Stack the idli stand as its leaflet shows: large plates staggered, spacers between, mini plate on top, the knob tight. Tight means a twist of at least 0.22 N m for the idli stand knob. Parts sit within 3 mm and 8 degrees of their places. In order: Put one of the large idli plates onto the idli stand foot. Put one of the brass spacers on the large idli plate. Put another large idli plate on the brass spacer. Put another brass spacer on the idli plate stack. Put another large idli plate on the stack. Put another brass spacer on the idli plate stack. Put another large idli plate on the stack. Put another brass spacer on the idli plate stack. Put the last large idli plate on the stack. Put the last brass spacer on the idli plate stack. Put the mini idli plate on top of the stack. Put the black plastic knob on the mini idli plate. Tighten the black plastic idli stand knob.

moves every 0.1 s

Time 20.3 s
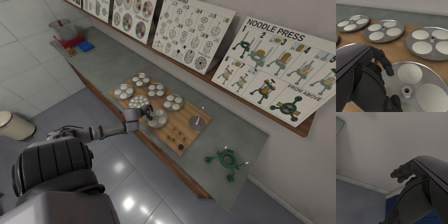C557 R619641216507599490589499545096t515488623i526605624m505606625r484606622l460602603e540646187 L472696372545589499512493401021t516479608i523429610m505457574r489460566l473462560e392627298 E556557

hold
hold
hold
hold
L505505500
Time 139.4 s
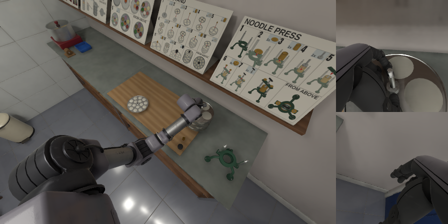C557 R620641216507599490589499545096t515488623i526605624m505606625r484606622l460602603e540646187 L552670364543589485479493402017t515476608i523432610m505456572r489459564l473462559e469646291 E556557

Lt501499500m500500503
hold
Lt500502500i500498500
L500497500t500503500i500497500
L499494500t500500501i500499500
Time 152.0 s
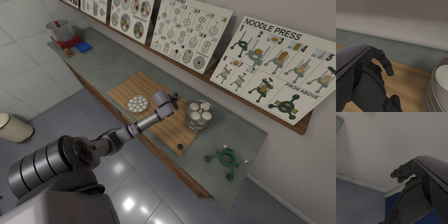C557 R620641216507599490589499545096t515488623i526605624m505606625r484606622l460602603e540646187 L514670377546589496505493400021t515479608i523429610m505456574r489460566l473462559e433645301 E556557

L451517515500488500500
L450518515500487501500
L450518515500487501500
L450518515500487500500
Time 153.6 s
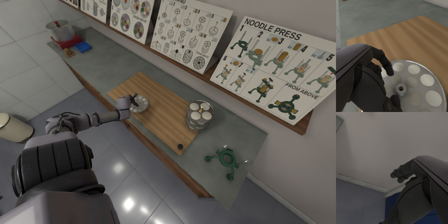C557 R620641216507599490589499545096t515488623i526605624m505606625r484606622l460602603e540646187 L437697401538589525566493425021t515479608i523429610m505456574r489460566l473462559e392619309 E556557

L490504503
hold
L500500500
hold
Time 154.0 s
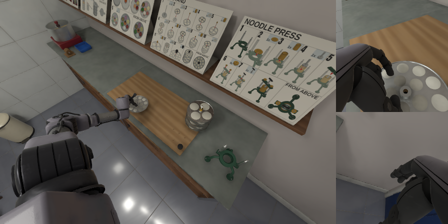C557 R620641216507599490589499545096t515488623i526605624m505606625r484606622l460602603e540646187 L435698402537589526568493427021t515479608i523429610m505456574r489460566l473462559e392619309 E556557

L500500500
L503503502
L507507504
L511512506
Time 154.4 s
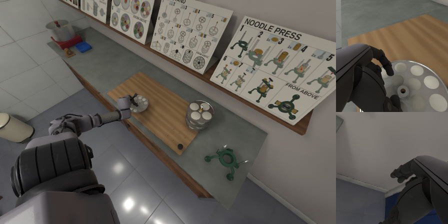C557 R620641216507599490589499545096t515488623i526605624m505606625r484606622l460602603e540646187 L436699403537589526568493427021t515479608i523429610m505456574r489460566l473462559e394621308 E556557

L512515507t500498500i500502500
L509514505i500502499
L504512502t501495499i500505498m500500498r500500498l500500499
L500509500t500501500i500501500m500500501r500500501l500500501
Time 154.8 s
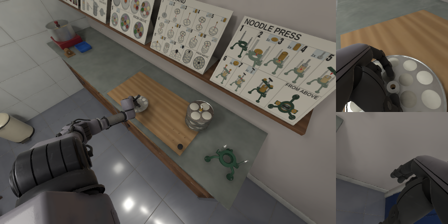C557 R620641216507599489589499545096t515488623i526605624m505606625r484606622l460602603e540646187 L439705405537589526568493427016t516476608i523432608m505456573r489460565l473462559e401629307 E556557

L500507499t500498500i500502500m500500499r500501500l500500499
L500504500t500501501i500498501m500500501r500500501l500500501
hold
hold
Lt500499501i500501501
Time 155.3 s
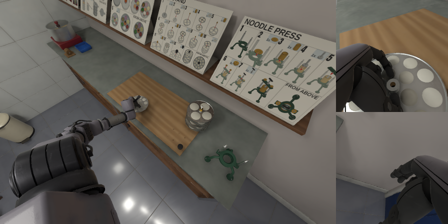C557 R620641216507599490589499545096t515488623i526605624m505606625r484606622l460602603e540646187 L439706405537589526568493427017t516476608i523432609m505456574r489460566l473462560e403631306 E556557

Lt500496501i500504501
hold
Lt499496500i499505500
Li499505500
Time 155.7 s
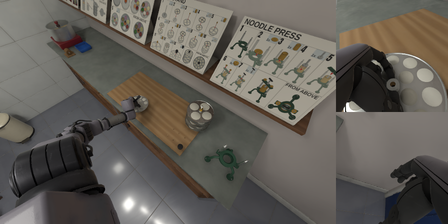C557 R620641216507599490589499545096t515488623i526605624m505606625r484606622l460602603e540646187 L439706405537589526568493427011t516472608i522437609m505456574r489460566l473462560e403631306 E556557

Li500505500
Lt499498500i500499500
Lt499497500
Lt499500500i500502499
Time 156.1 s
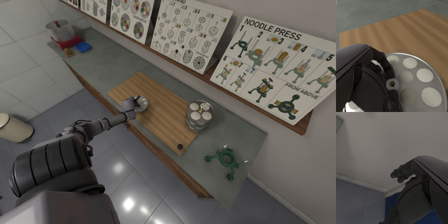C557 R620641216507599490589499545096t515488623i526605624m505606625r484606622l460602603e540646187 L439706405537589526568493427009t516470608i522437609m505456574r489460566l473462560e403631306 E556557

Lt500498499i500506498m500500498r500500499l500500498
Lt500495498i499509496m500500497r500500497
Lt500493498i499509496m500500497l500500497
Lt500493498m500500497r500500497
Lm500500497r500500497l500500498
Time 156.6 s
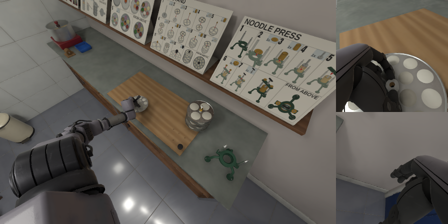C557 R620641216507599490589499545096t515488623i526605624m505606625r484606622l460602603e540646187 L439706405537589526568493427008t516471607i522440609m505456571r489460563l473462557e403631306 E556557

Lm500500497l500500498
Lm500500497r500500497l500500498
hold
L500500499m500500497r500499497l500499498
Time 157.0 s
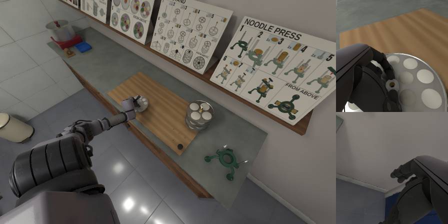C557 R620641216507599490589499545096t515488623i526605624m505606625r484606622l460602603e540646187 L439706405537589526568493427007t516470607i522439609m505456567r489460559l473462554e403631306 E556557

L500496499
L500490499t501494498i500507497m500500497r500499498l500499498
L506478498500502500500t501497499i500504498m500499498r500499499l500499498
L513469496500504500500r500499499
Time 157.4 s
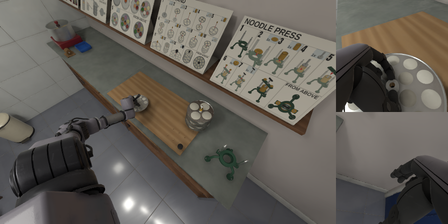C557 R620641216507599490589499545096t515488623i526605624m505606625r484606622l460602603e540646187 L441700404537589526567493426008t515471608i522440609m505455563r488458556l472461552e400627307 E556557

L526465490500509500500r500499500
L536466484500512500500t501496499i500505498
L543470481500515500500t501495499l500499500
L546472480500516499500t501494498i499506497
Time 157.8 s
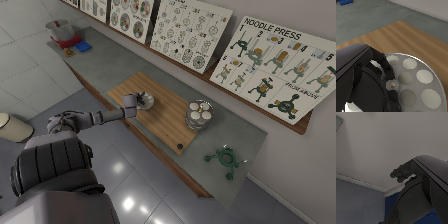C557 R620641216507599489589499545096t515488623i526605624m505606625r484606622l460602603e540646187 L456687397541589519553494415008t515471608i522440610m505455563r488457557l472460551e393619311 E556557

L547473480499516499500t501493497i499507496r500500499
L547472481499516500500t501492497i499508496
L548472481500516500500
L548473480500516500500t502491497i499509496l500500499
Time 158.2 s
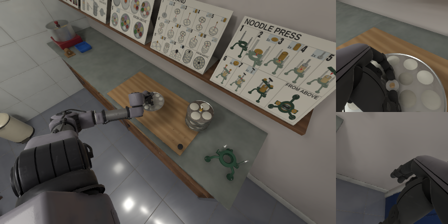C557 R620641216507599489589499545096t515488623i526605624m505606625r484606622l460602603e540646187 L475676388544589510533494406008t515470608i522440610m505455563r488457556l472460551e395619313 E556557

L547473479500516499500
L548472480500516499500
L547472480500516500500
L548472480500516500500
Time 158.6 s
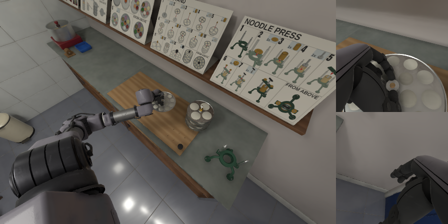C557 R620641216507599489589499545096t515488623i526605624m505606625r484606622l460602603e540646187 L494665379545589500511494401008t515470608i522440610m505455563r488457556l472460550e403626312 E556557

L548473480500516500500
L547474480499516500500
L545474481499515500500
L542475482500514499500
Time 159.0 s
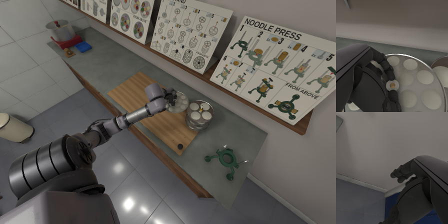C557 R620641216507599489589499545096t515488623i526605624m505606625r484606622l460602603e540646187 L511656372544589490492493401008t515470608i522440610m505455563r488457556l472460550e420637310 E556557

L532481487500511499500
L521488491500507500500
L509494496500503500500
L503498499500501500500
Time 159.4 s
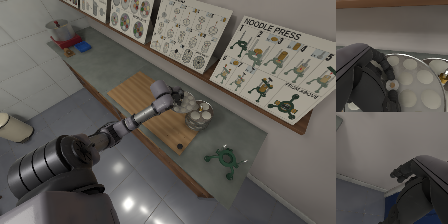C557 R620641216507599489589499545096t515488623i526605624m505606625r484606622l460602603e540646187 L521650368543589486481493402008t515470608i522440610m505455563r488457556l472460550e432641308 E556557

hold
hold
L506500500
L514500498
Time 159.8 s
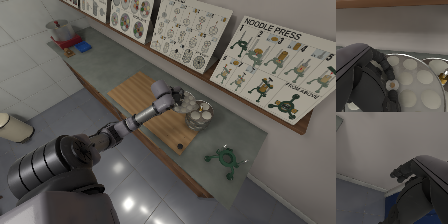C557 R620641216507599490589499545096t515488623i526605624m505606625r484606622l460602603e540646187 L521651368543589486481493402008t515470608i522440610m505455563r488457556l472460550e433641308 E556557

L528500496
L538500495500499500500
L544500494
L544500494500499500500
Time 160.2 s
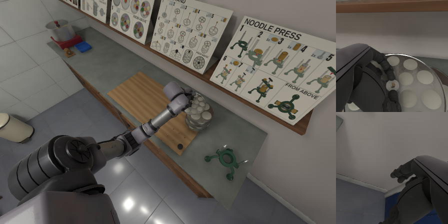C557 R620641216507599489589499545096t515488623i526605624m505606625r484606622l460602603e540646187 L537651365543589485482493402008t515470608i522440610m505455563r488457556l472460550e454645301 E556557

L542501494500499500500
L539501495
L528502496501499500500
L516504498
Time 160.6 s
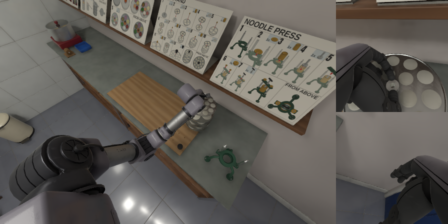C557 R620641216507599489589499545096t515488623i526605624m505606625r484606622l460602603e540646187 L551652364543589486483493402008t515470608i522440610m505455563r488457556l472460550e472644294 E556557

L505508499
L501512500
L499513500
L499513500
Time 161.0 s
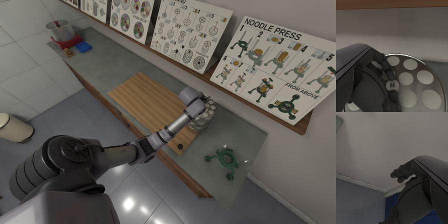C557 R620641216507599489589499545096t515488623i526605624m505606625r484606622l460602603e540646187 L552656363543589487483493402008t515470608i522440610m505455563r488457556l472460550e473644293 E556557

L500511500
L500508501
L500504500
hold
